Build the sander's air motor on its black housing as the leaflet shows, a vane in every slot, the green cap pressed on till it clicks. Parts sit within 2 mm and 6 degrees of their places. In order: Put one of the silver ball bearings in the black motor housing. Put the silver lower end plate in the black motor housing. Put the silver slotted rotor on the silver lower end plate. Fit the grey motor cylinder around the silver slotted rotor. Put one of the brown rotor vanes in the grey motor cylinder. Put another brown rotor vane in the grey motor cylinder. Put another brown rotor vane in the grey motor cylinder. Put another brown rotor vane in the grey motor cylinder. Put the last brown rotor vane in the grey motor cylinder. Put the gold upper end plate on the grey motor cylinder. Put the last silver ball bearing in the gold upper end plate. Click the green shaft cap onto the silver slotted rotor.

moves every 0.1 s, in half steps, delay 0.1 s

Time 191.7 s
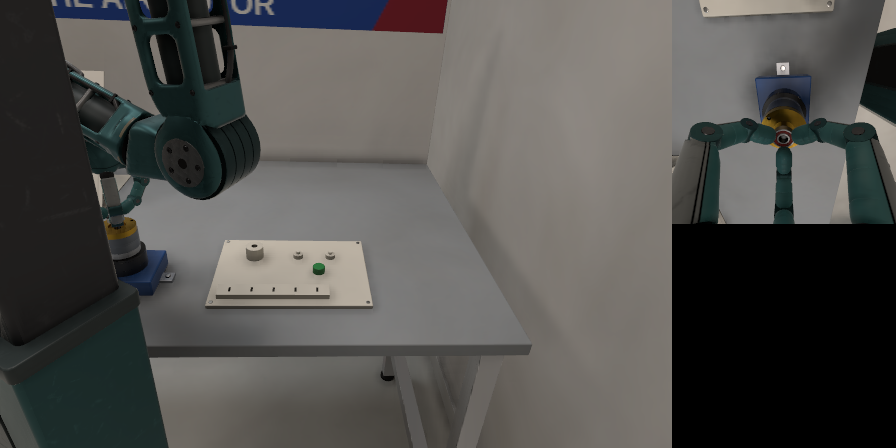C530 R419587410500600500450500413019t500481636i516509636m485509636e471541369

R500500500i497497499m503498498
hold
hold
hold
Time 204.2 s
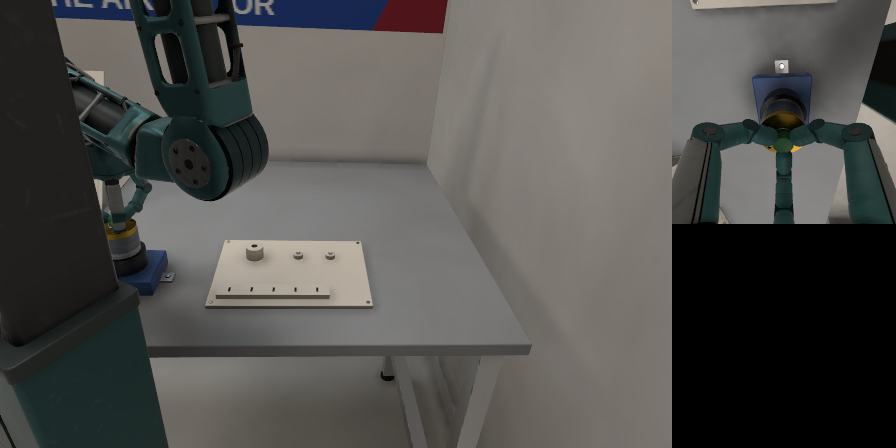C530 R419590409495600499450497413016t500483635i514508635m486508635e473541367

R500498500t500502499i497498498m503498498
Rt500499500i500500499m500500499
Rt500499500i501501500m499501500
Rt500498499m499501499
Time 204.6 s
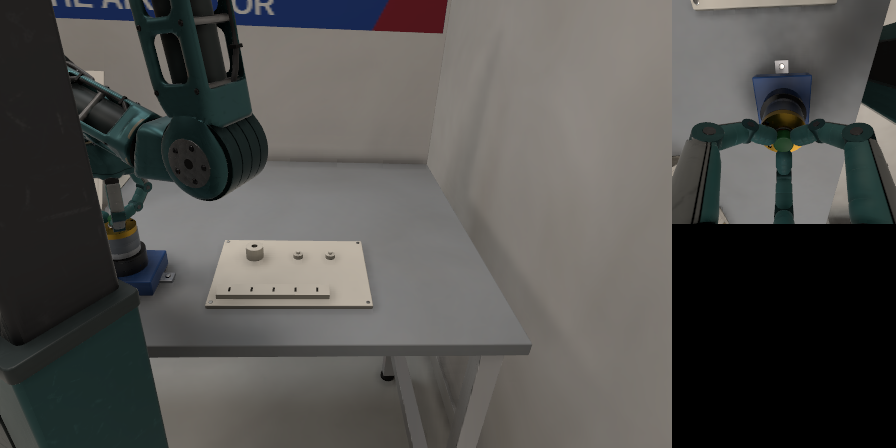C530 R419589409495600499451497413020t500481635i515509635m484509636e473541367

Rt500498499i502501499m498501499
Rt500497499i503502499m498501499
Rt500498500i502501500m498501500
Rt500498501i502501501m498501501
Ri502501501m498501501
R500498500t500499501i502501501m498501501
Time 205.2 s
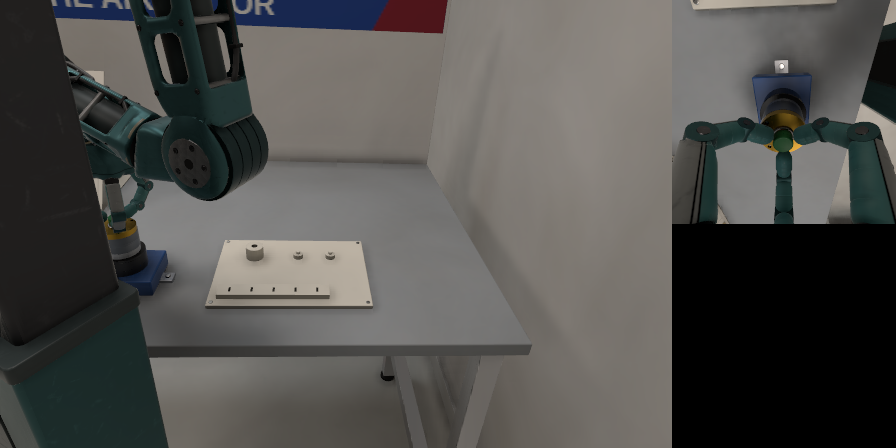C530 R419590409495600499451497413026t500478635i518510635m482511635e473541367

R500486500t500499501
R500470500t500497501i503502501m497502501
R500454500t500491501i508504501m493504501
R499442501t500488505i512507507m488507507
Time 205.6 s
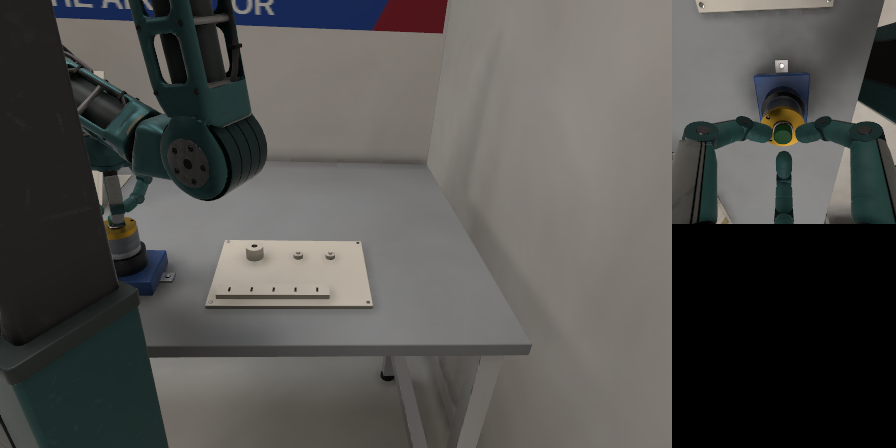C530 R419585409495600499450497413031t500476636i521512636m479512636e472541367

R489432512506496503500t500486511i515508514m486508514
R480430522510490507500t500488513i509505511m491505511
R478440524512490508500i506504508m494504508
R483454522510492507500
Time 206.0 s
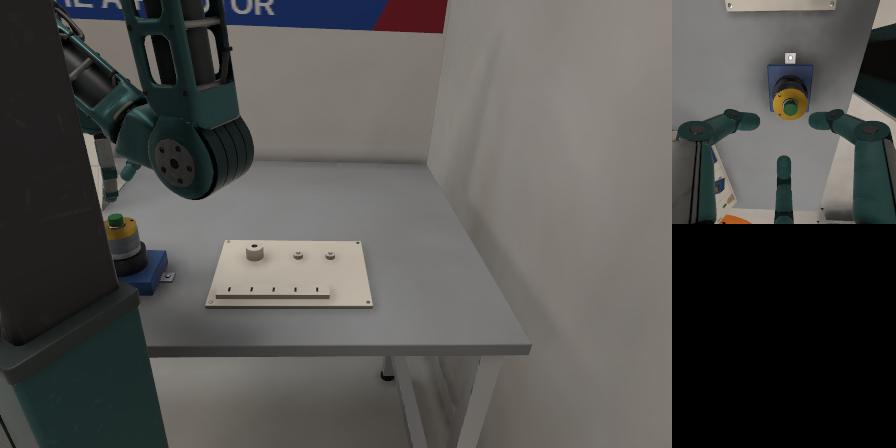C530 R416570413491599505455500411066t500458650i536521649m464521649e467542370

R491474513t500499502
Rt500499500
R500500500501500501500
hold
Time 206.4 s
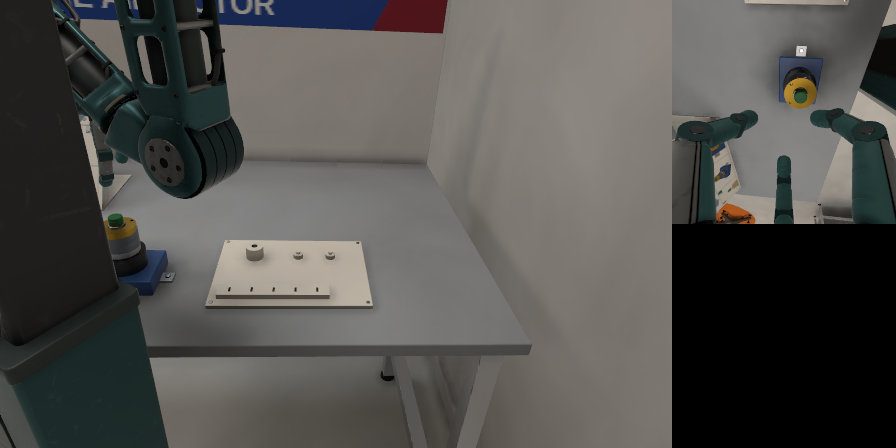C530 R415567415489599507457502410069t500457651i537522651m463522651e466542370

hold
hold
hold
hold
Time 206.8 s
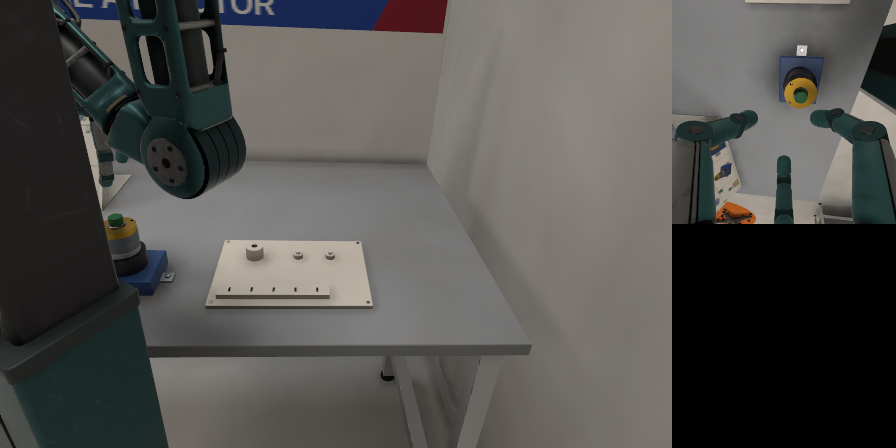C530 R415567415489599508457502410069t500457651i537522651m463522651e466542370

hold
hold
hold
hold
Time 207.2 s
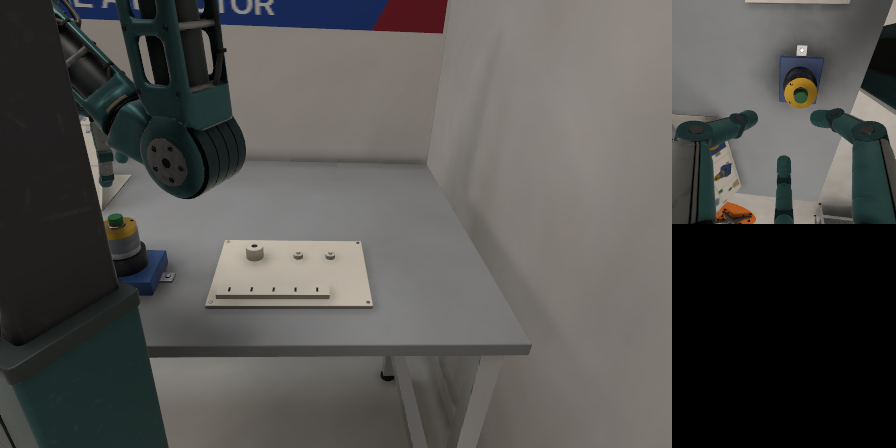C530 R415567415489599508457502410069t500457651i537522651m463522651e466542370

done
